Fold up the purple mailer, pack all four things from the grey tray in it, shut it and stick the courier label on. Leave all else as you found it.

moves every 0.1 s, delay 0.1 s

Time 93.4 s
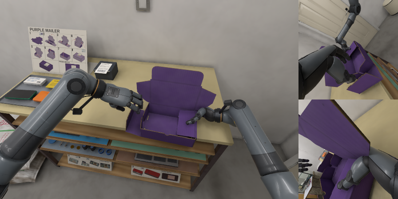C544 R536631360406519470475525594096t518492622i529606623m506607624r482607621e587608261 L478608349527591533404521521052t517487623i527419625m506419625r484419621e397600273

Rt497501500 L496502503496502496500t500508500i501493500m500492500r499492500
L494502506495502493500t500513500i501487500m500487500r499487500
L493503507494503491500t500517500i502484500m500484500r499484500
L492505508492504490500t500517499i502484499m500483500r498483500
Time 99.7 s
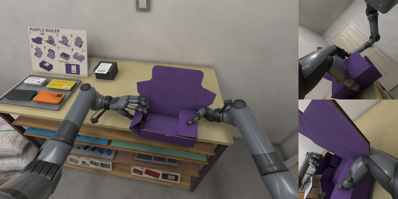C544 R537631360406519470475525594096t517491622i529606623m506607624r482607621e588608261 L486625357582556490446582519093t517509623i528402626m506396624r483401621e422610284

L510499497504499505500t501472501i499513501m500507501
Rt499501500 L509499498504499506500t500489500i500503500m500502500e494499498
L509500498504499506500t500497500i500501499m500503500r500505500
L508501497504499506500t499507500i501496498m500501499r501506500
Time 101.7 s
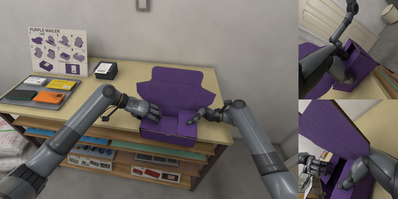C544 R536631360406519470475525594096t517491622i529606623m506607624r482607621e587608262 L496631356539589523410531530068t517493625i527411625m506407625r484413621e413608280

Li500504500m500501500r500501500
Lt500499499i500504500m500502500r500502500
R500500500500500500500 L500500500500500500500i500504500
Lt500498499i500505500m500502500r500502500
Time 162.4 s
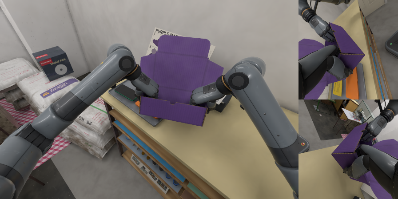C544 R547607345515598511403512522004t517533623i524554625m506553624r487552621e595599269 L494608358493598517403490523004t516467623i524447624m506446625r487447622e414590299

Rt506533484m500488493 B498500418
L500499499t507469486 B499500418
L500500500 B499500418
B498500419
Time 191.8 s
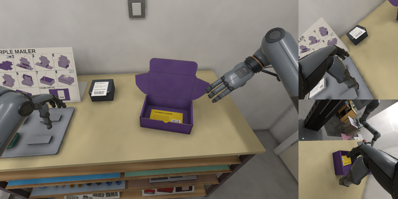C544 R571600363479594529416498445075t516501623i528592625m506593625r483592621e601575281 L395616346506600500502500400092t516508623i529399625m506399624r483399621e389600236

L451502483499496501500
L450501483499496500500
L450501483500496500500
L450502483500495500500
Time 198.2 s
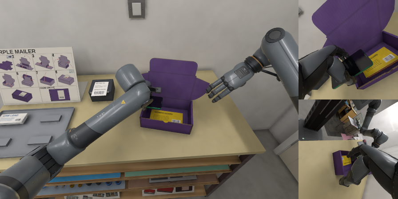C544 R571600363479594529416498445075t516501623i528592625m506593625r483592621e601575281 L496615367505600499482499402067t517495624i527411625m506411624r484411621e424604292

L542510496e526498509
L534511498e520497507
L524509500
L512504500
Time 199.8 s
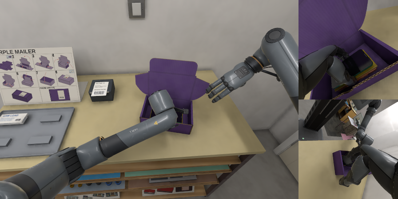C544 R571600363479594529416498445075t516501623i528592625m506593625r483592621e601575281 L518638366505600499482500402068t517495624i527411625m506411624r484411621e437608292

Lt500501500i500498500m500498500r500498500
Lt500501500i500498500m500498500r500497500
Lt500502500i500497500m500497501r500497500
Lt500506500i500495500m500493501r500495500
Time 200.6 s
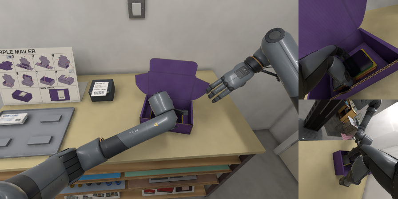C544 R571600363479594529416498445075t516501623i528592625m506593625r483592621e601575281 L518640366505600499482500402083t516503623i528403625m506402624r483405621e437608292

Lm500502500
L500497500
L500488500
L500477500
L499467499
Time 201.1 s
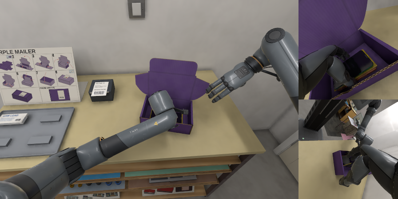C544 R571600363479594529416498445075t516501623i528592625m506593625r483592621e601575281 L518637366505600499482500402082t516502623i528405625m506404624r483405621e437608292

L497461499e500490512
L487461500e492490510
L474466500t500497500i500502500m500503500r500502500
L459479501t500496501i500501500m500501500
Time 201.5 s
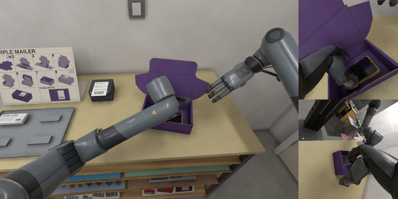C544 R571600363479594529416498445075t516501623i528592625m506593625r483592621e601575281 L514619366505600499482500402081t516502623i528405625m506404624r483405621e434603296

L450490504t501491501i500504500m500503500
L446496507t500498500i500501500m500501500
L446499509t500495500i500503500m500502500
L447500510t500504499i500499500m500500501
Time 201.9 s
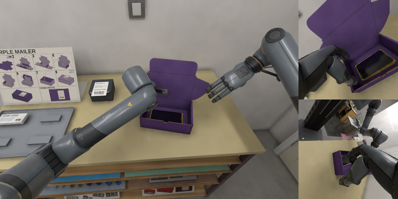C544 R571600363479594529416498445075t516501623i528592625m506593625r483592621e601575281 L495615367505600500482501402072t517496624i528408625m506407624r483406621e423604292

L447499509m500500501
L447500506499499500500i500499500m500499500e469494483
L445500504499498500500m500500499
L445500501500498500500
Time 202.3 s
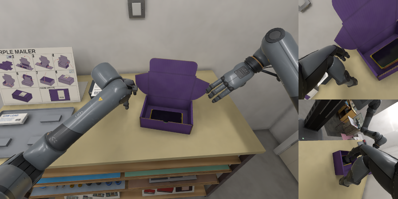C544 R571600363479594529416498445075t516501623i528592625m506593625r483592621e601575281 L471615370506600499483500402076t517499623i528407625m506407625r483406621e409602284

L446501498500497500500
L446502496500497501500
L446502495500497501500
L446501495500497500500
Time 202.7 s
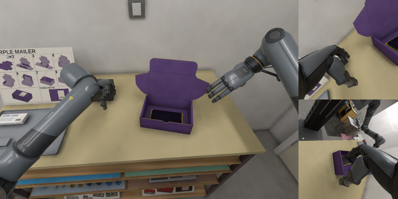C544 R571600363479594529416498445075t516501623i528592625m506593625r483592621e601575281 L444615369505600500487500401076t517500623i528407625m506407624r483406621e396600271

L446501495500497500500
L446501495500496500500
L447502495499496500500
L446502495499497501500
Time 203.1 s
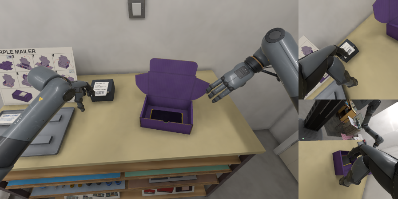C544 R571600363479594529416498445075t516501623i528592625m506593625r483592621e601575281 L420615367506600500492500400076t517500623i528407625m506407624r483406621e389597261

L446502495500497501500
L445502495500497500500
L446502495500497500500
L446501495500496500500
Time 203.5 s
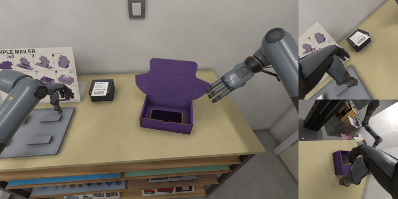C544 R571600363479594529416498445075t516501623i528592625m506593625r483592621e601575281 L399616365506600500496500400076t517500623i528407625m506407624r483406621e386595255

L446501494500496501500
L446501495500497501500
L446501495500497500500
L447501495499497500500
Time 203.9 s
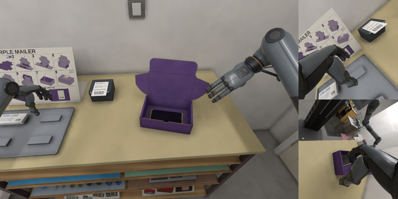C544 R571600363479594529416498445075t516501623i528592625m506593625r483592621e601575281 L372617362506600500501500400076t517500623i528407625m506407624r483406621e383591253

L446502495499497501500
L447503496500497501500
L448506497500497500500
L453513500
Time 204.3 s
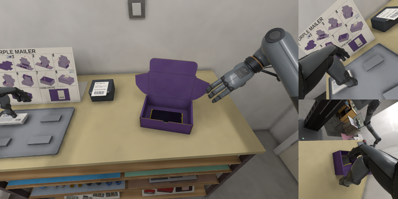C544 R571600363479594529416498445075t516501623i528592625m506593625r483592621e601575281 L351618360506600500505500400076t517500623i528407625m506407624r483406621e382588255

L461520503500499501500
L471520504
L480516504
L490509502
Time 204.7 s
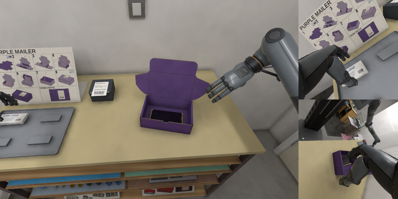C544 R571600363479594529416498445075t516501623i528592625m506593625r483592621e601575281 L334625360506600500507499400076t517500623i528407625m506407624r483406621e382584264

L497502501
L500500500
hold
L500502500
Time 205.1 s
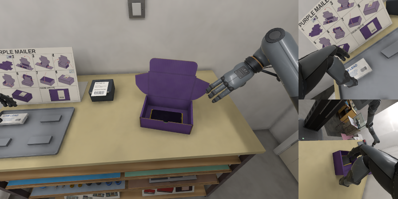C544 R571600363479594529416498445075t516501623i528592625m506593625r483592621e601575281 L331627361505600500507500400076t517500623i528407625m506407624r483406621e382583267

L501509499
L501517499
L501520499
L500518500t500496500i500502500m500503500r500503500
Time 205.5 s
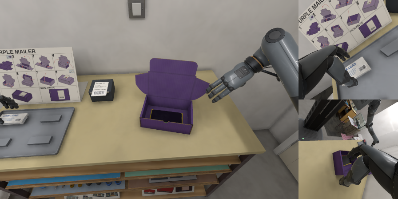C544 R571600363479594529416498445075t516501623i528592625m506593625r483592621e601575281 L331631361505600500507499400076t517500623i528407625m506407624r483406621e383584267

L500515500t500490500i499508500m500509500r501509500
L501512500t500487500i499511500m500512500r501512500
L501507500t500487500i499511500m500512500r501512500
Lt500488500i499511500m500512500r501512500
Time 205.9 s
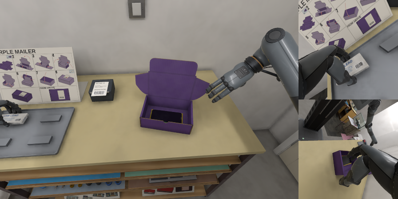C544 R571600363479594529416498445075t516501623i528592625m506593625r483592621e601575281 L331638361505600500508499400060t517491623i527414625m506415624r484414621e384586268

Lt500500501i500499500m500499500r500504500
Lt500496500i500500499m500498500r500501500
Lt500490499i500501499m500498499
Li500504500m500501500r500502500
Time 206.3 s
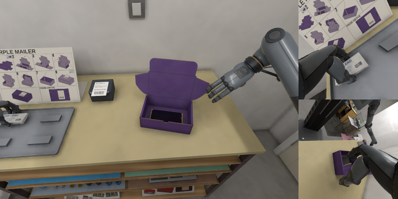C544 R571600363479594529416498445075t516501623i528592625m506593625r483592621e601575281 L331639361505600500507499400054t517488624i527418624m506418625r485421621e384586269

L500498500t500489499i499507500m500504500
L500491499m500505500
L500482499
L505473499
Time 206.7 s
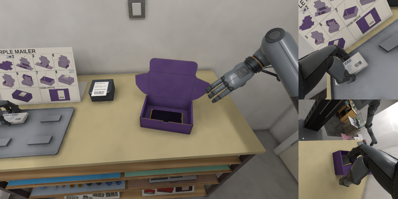C544 R571600363479594529416498445075t516501623i528592625m506593625r483592621e601575281 L331636361505600500507499400051t517487624i527419625m506419625r484420621e384585267

L512467498
L522463496
L532464496
L542475498500501500500
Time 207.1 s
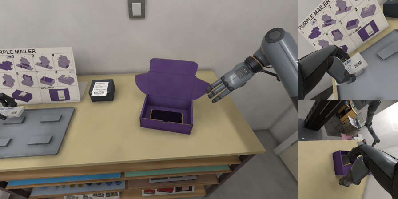C544 R571600363479594529416498445075t516501623i528592625m506593625r483592621e601575281 L336623360505600500507500400051t517487624i527419625m506420625r485420621e382585261

L549487501500503499500
L551494504500503499500
L552497505500503499500
L553499505500503499500e503507494
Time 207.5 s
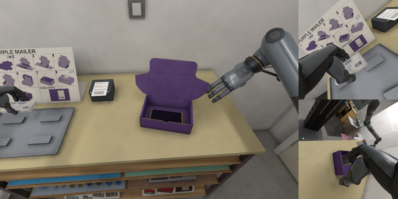C544 R571600363479594529416498445075t516501623i528592625m506593625r483592621e601575281 L357616361505600500504500400051t517487624i527419625m506420625r485420621e382589254

L553499505500503500500
L552498504500503500500
L552498504500503499500
L553499505500503499500
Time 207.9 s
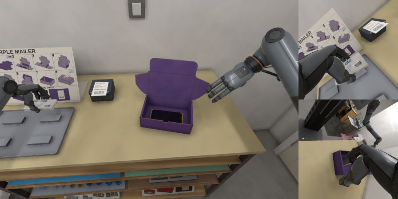C544 R571600363479594529416498445075t516501623i528592625m506593625r483592621e601575281 L380615363505600500500500400051t517487624i527419625m506420625r485420621e384592253

L553499505500504500500
L552498505500504500500
L552498505500503499500
L552498505500503499500
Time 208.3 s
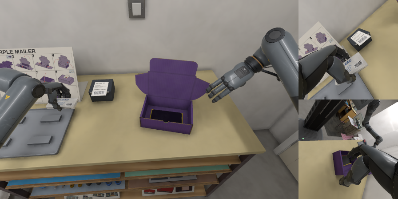C544 R571600363479594529416498445075t516501623i528592625m506593625r483592621e601575281 L404615365505600499495500400051t517487624i527419625m506420625r485420621e386594257

L552498504500503500500
L552498504501503500500
L553499504501503500500
L553498505500503500500
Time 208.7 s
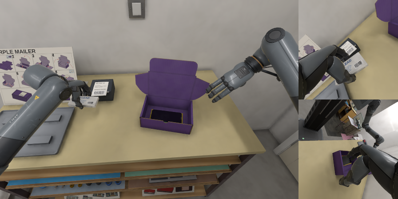C544 R571600363479594529416498445075t516501623i528592625m506593625r483592621e601575281 L430614368505600500490500400051t517487624i527419625m506420625r485420621e392597267

L552498505500503499500
L552499504500503499500
L553499504500503500500
L553498502500503500500
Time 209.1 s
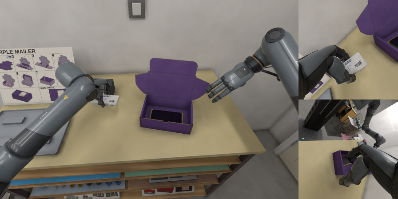C544 R571600363479594529416498445075t516501623i528592625m506593625r483592621e601575281 L450614370505600499486500401051t517487624i527419625m506420625r485420621e398599275

L552498500500503500500
L552499497
L552500494
L552500492501501499500
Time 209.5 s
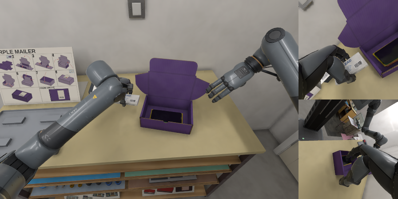C544 R571600363479594529416498445075t516501623i528592625m506593625r483592621e601575281 L473614370505600498483499402051t517487624i527419625m506420625r485420621e409601286

L552500491
L552501490
L550503491
L547507494
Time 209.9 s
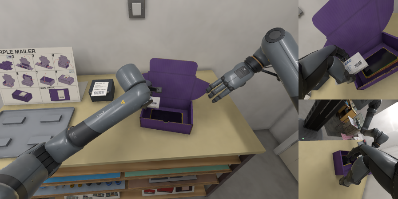C544 R571600363479594529416498445075t516501623i528592625m506593625r483592621e601575281 L500614366506600499482500402051t517487624i527419625m506420625r485420621e427603295

L541510497
L532511499
L523509500e515497505
L512505500
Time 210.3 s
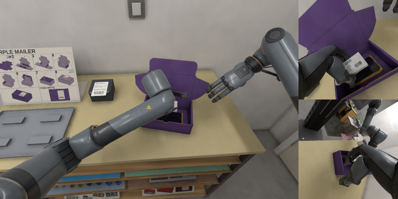C544 R571600363479594529416498445075t516501623i528592625m506593625r483592621e601575281 L515618365505600499482500402051t517487624i527419625m506420625r485420621e435603297

hold
L500500500
hold
L500502500
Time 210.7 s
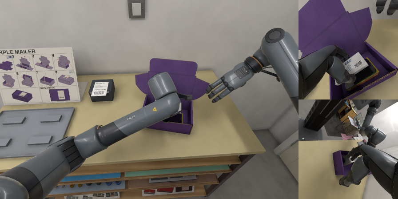C544 R571600363479594529416498445075t516501623i528592625m506593625r483592621e601575281 L518620365506600499482500402051t517487624i527419625m506420625r485420621e437602298

L499512501
L499524502
L499529501
L500529500
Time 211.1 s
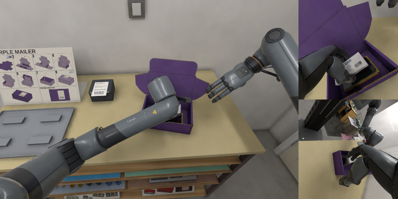C544 R571600363479594529416498445075t516501623i528592625m506593625r483592621e601575281 L518625366506600499482500402051t517487624i527419625m506420625r485420621e437604297

L500523500
L500515500t500492499i500504499m500502499
L501508499t500497500i500502500m500501500r500501500
Lt500501500i500499500m500499500r500499500
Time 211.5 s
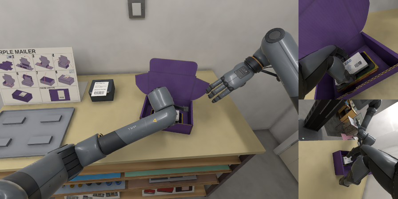C544 R571600363479594529416498445075t516501623i528592625m506593625r483592621e601575281 L518636366506600499482500402052t517487624i527419624m506420624r485421621e436606294

Lt500501500i500498500m500498500r500498500
Lt500501500i500498500m500497500r500497500
L500501500t500502500i500497500m500497500r500497500
Lt500506500i501495500m500493501r499493500
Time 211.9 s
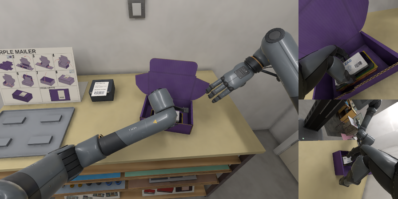C544 R571600363479594529416498445075t516501623i528592625m506593625r483592621e601575281 L518636366506600499482500402055t517490624i527417625m506418624r484418621e436606294

Lt500505500m500492501
Lt500503500m500492501
Lm500497500
Lm500501500
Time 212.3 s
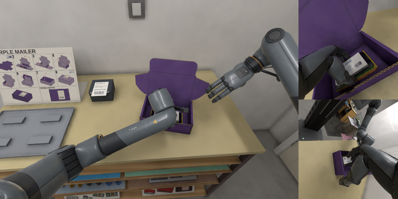C544 R571600363479594529416498445075t516501623i528592625m506593625r483592621e601575281 L518636366506600499482500402066t517494624i527413625m506410625r484412621e436606294

hold
L500498500m500502500
L500489500
L500478500
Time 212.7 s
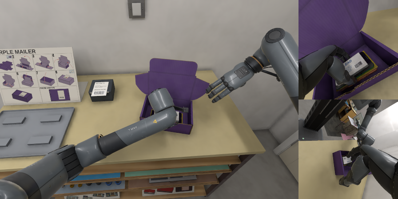C544 R571600363479594529416498445075t516501623i528592625m506593625r483592621e601575281 L518634366506600499482500402066t517494624i527413625m506412625r484412621e436606294

L499467500e500491511
L497462500501502501500t500503500i500497500m500497500r500497500
L492466499502507501500t500505500i500495500m500495500r500495500
L487475499504513501500
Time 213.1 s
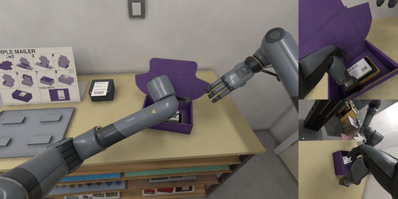C544 R571600363479594529416498445075t516501623i528592625m506593625r483592621e601575281 L516619366505600501477502403070t517497624i528410625m506410625r484409621e435602298

L483485500505516501500
L482491500505517500500
L482493500505518500500
L482493500505518501500
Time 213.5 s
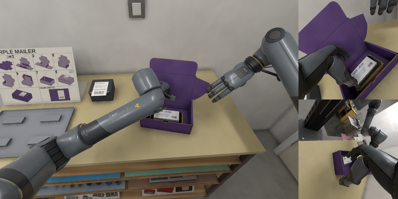C544 R571600363479594529416498445075t516501623i528592625m506593625r483592621e601575281 L510614366505600507456508411075t517499624i528408625m506408625r483407621e427601297

L482493500505517501500
L483494500505517500500
L484494501505518500500
L486495503505518501500
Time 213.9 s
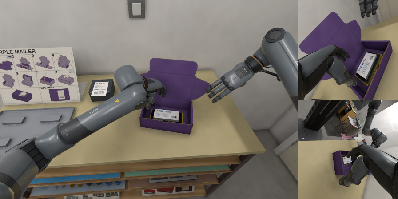C544 R571600363479594529416498445075t516501623i528592625m506593625r483592621e601575281 L502611366507599514433514427075t517499624i528408625m506407625r483407621e415598294

L488496504504517501500
L491496505504518501500
L491496506504518502500
L491496505503518502500
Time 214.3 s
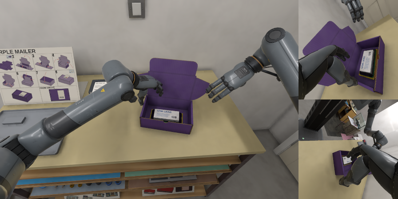C544 R571600363479594529416498445075t516501623i528592625m506593625r483592621e601575281 L498609368509598518416517449075t517499624i528408625m506407625r483407621e407593293

L492496505503518501500
L492496506504518501500
L491497505504518501500
L491496505503518502500
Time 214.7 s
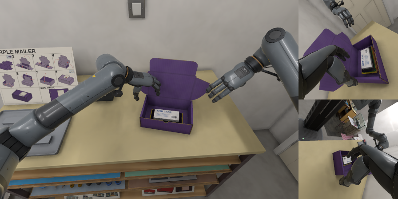C544 R571600363479594529416498445075t516501623i528592625m506593625r483592621e601575281 L494608371512597521405517475075t517499624i528408625m506407625r483407621e404587295

L492496506503518502500
L492497506504518501500
L492497505504518501500
L491496505504518502500
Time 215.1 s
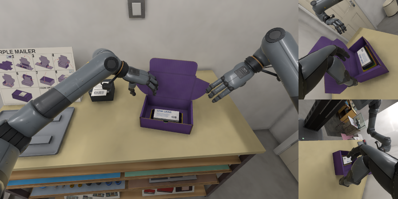C544 R571600363479594529416498445075t516501623i528592625m506593625r483592621e601575281 L490606373516596523401516503075t517499624i528408625m506407625r483407621e405584298

L491496506503518502500
L492496506503518502500
L492496506504518501500
R498500500 L492496506504518501500
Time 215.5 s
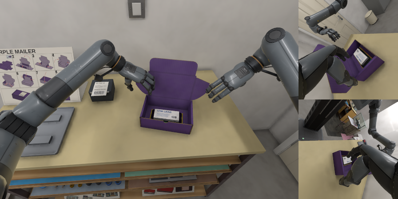C544 R571600363479594529416498445075t516501623i528592625m506593625r483592621e601575281 L487604376520595523406513531075t517499624i528408625m506407625r483407621e408580303

R488500502 L492496506504518502500
R478500505500501500500 L491496505504518502500
R475499506500502500500 L491497506503517502500
R478499505 L491497506503517502500
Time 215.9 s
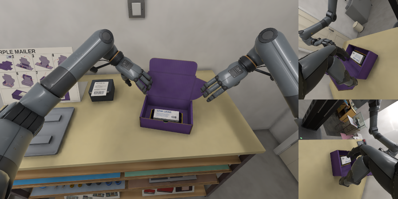C544 R563600365480594529416498446075t516501623i528592625m506593625r483592621e599576283 L483602378525594522419508559075t517499624i528408625m506407625r483407621e414575309

R488500503 L492496505504517502500
L494496505503515501500
L496497504502512501500
L496498503502508501500
